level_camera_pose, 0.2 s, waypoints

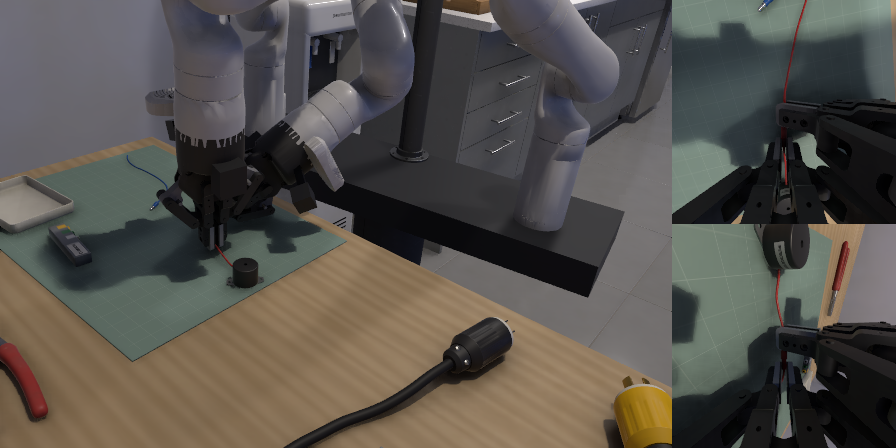R -135 383 683, -72 54 -44, -37 -83 -42, 5. L -126 379 639, -4 99 15, 80 -5 60, 4. Camera 418, 3 49 87, 100 -7 0
R466596421428554456463417458005 L468595410496599515580495560004

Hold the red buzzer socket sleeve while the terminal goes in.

R470596419431555453463417458000 L466594413494598517581495558000
